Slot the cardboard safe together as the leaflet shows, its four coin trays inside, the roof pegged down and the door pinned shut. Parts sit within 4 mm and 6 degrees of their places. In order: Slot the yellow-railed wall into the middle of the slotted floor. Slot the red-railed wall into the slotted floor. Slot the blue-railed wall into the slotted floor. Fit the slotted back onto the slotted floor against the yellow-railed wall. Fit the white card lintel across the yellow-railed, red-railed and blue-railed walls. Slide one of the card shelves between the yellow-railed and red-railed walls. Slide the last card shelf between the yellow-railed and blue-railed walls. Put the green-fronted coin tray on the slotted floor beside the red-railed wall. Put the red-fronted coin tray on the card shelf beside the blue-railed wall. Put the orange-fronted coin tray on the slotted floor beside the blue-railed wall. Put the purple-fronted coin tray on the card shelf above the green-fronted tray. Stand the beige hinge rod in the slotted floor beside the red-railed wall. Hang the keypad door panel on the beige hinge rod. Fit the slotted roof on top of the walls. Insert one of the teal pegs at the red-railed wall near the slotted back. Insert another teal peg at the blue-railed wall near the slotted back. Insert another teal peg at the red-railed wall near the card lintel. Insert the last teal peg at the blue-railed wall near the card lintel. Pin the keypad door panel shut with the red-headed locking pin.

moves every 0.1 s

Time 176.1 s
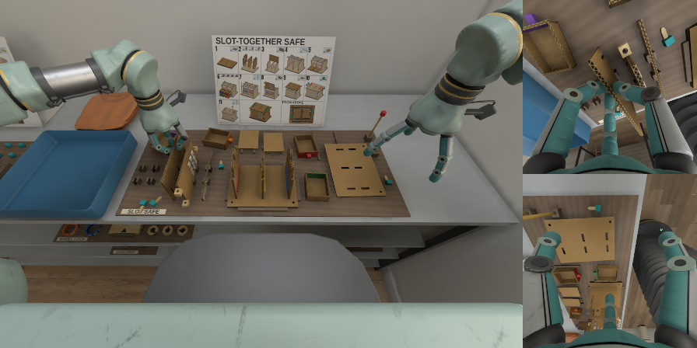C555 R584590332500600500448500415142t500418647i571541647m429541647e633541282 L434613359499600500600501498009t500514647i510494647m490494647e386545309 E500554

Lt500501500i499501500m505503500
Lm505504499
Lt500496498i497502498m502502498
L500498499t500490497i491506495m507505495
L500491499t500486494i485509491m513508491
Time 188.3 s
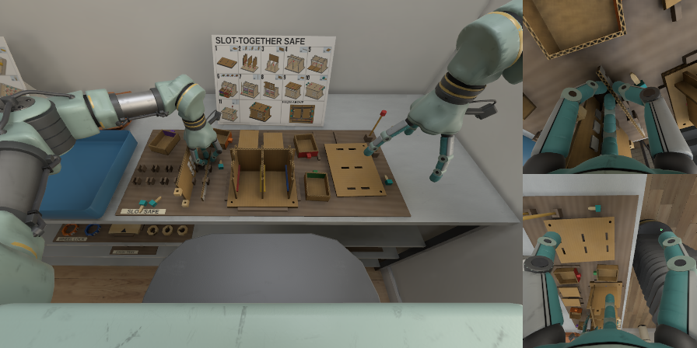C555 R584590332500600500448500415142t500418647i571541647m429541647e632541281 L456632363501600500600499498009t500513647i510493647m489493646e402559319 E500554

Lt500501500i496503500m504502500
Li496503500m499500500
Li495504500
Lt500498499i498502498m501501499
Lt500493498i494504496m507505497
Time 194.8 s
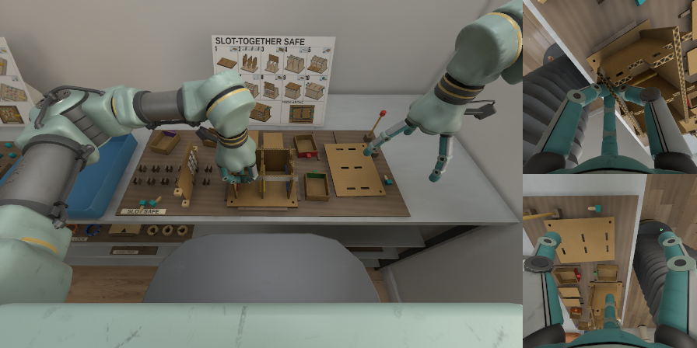C555 R584590332500600500448500415142t500418647i571541647m429541647e632541282 L486609328501600505502495600002t500512646i504495645m493495645e416560325 E500554

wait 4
Lt500491496i491507494m509506494
Lt500492496i493507495m508505495
Lt500491496i491507494m509506494
Lt500489495i490508493m511507493
hold
Lt500492496i493506495m508505495
hold
hold
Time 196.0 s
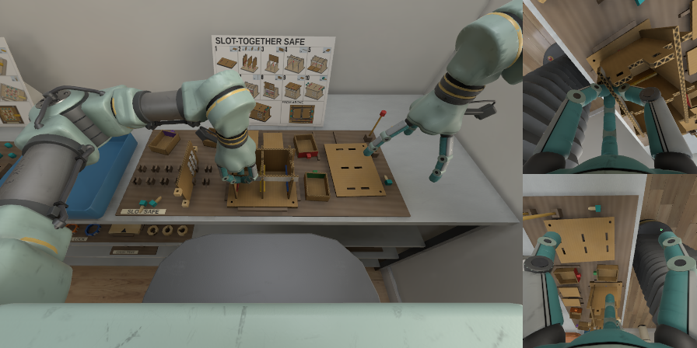C555 R584590332500600500448500415142t500418647i571541647m429541647e632541282 L486609328501600505502495600003t500513647i505495646m493495645e416560325 E500554

Lt500491496i492507495m509506495
Lt500492496i493506495m508505495
hold
Lt500491495i492507494m509506494
Lt500492496i493506495m508505495
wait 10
Lt500494498i495504497m505504497
Lt500498499i499501499m502501499
Lt500501500i501500500m499500500
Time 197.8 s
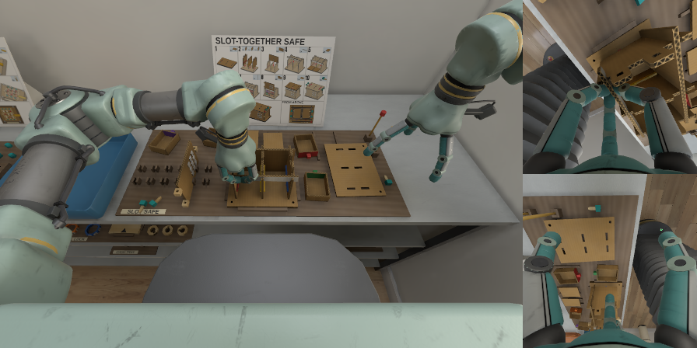C555 R584590332500600500448500415142t500418647i571541647m429541647e632541282 L486609328501600505502495600004t500513647i505495646m492495646e416560325 E500554

Lt500502500i502499500m498499500
Lt500503500i503498500m497498500
Lt500503500i504498500m497498500
hold
Lt500500499
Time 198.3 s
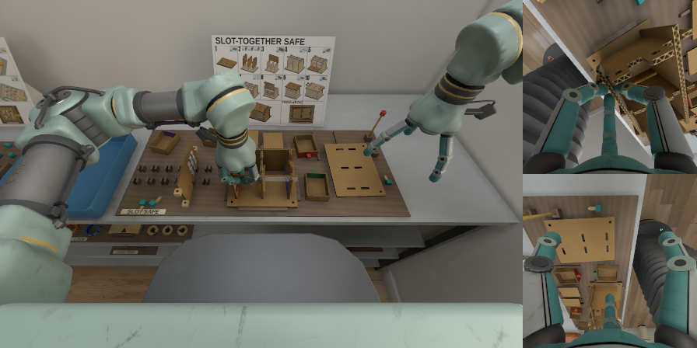C555 R584590332500600500448500415142t500418647i571541647m429541647e632541282 L486609328501600505502495600012t500517647i508493645m489493646e416560325 E500554

L500499499
Lt500499500
L501499499
L502499499
L502499499
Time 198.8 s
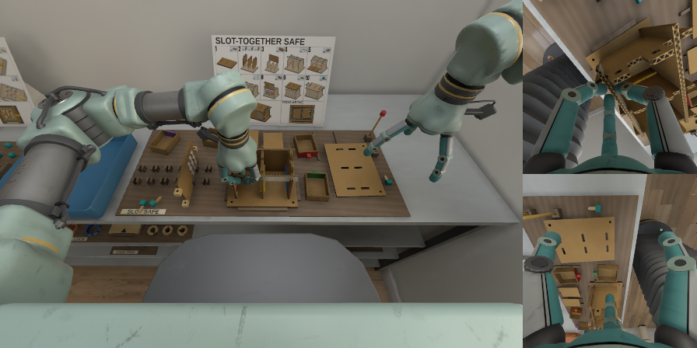C555 R584590332500600500448500415142t500418647i571541647m429541647e632541282 L487609328501600505502495600012t500516647i509492646m488492646e417560325 E500554

L502499499
L501496499i504499500m498500500
L501487499i505499501m498499501
L500474499t500501500m498499501
L500458502500498500500m498499501
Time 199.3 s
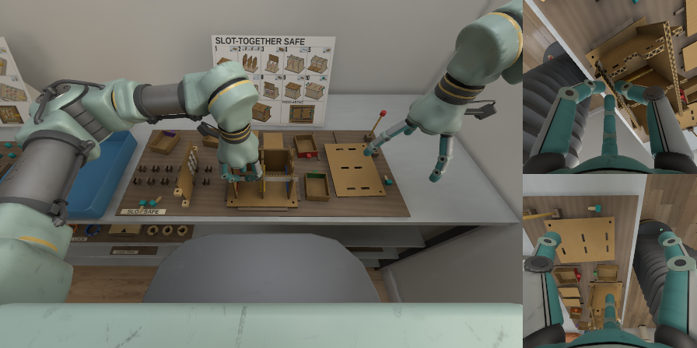C555 R584590332500600500448500415142t500418647i571541647m429541647e632541282 L488604328501600506502494600016t500517647i514492646m487492647e418558326 E500554

L499450509499494500500t500505500i505498500m495498500
L499455527498482500500t500513500i512494500m488494500
L499467546496470501500t500520500i518490500m482490500
L499481561494460501500t500524500i522487500m478487500
L499491567494456501500t500523500i521488500m479487500
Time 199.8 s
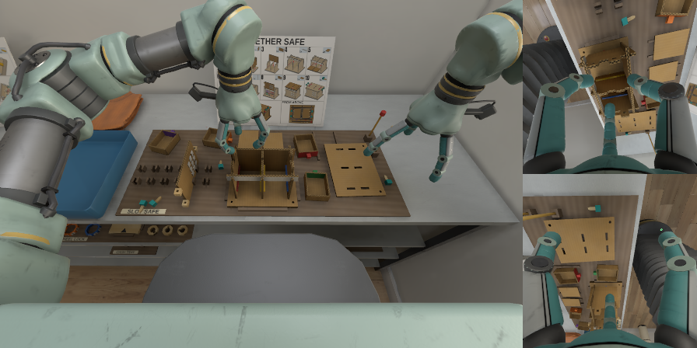C555 R584590332500600500448500415142t500418647i571541647m429541647e632541282 L488589344499600500466500594064t500541647i534480647m466480647e421546327 E500554

L498500568494455501500
L498508566495457501500
L498522559496461501500e534515506
L498538548497468501500i502499500e534527505
L498553532499478501500m499500500
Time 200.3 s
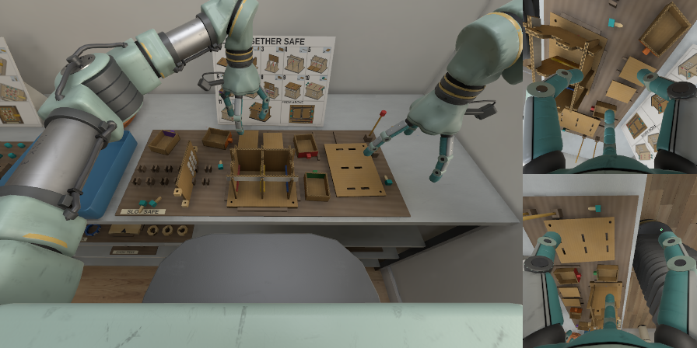C555 R583590332500600500448500415142t500418647i571541647m429541647e632541281 L488597370500600491420506560087t500552647i544474647m456474647e434548329 E500554

L498563517500488500500
L498564506
L498560501
L499547499
L500534498e505517497
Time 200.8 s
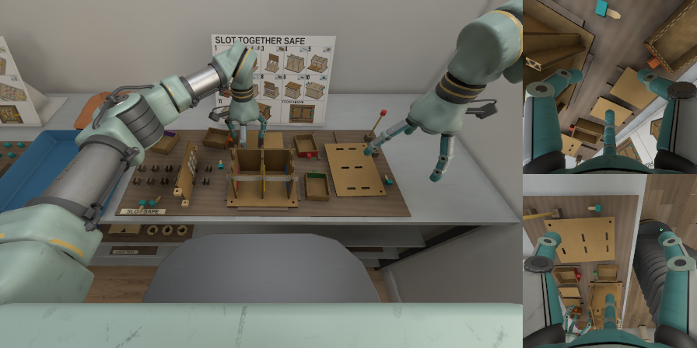C555 R583589332500600500448500415142t500418647i571541647m429541647e632541281 L488622373501600491416506554088t500552647i545474647m455474647e437564328 E500554

L500518498
hold
hold
hold
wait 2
L499507499499499501500
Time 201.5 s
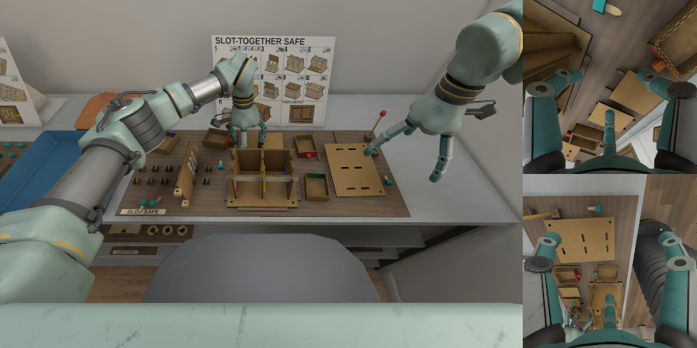C555 R583590332500600500448500415142t500418647i571541647m429541647e632541281 L488625373501600491416505554088t500552647i545474647m455474647e438566328 E500554

L499515499499499502500
L499521498
L499519498
L498512498
L498505499500500500500
